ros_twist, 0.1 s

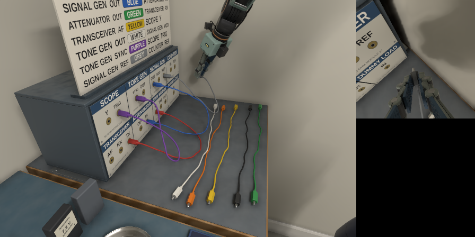R 702 -259 143, 50 -11 -86, -20 -98 1, 14. Camera 235 477 440, 54 -67 -51, -79 -62 -3

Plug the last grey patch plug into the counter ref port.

twist: {linear: {x: 0.070, y: 0.058, z: 0.101}, angular: {x: -0.01, y: -0.02, z: 1.01}}
gripper: {position: 0.000}
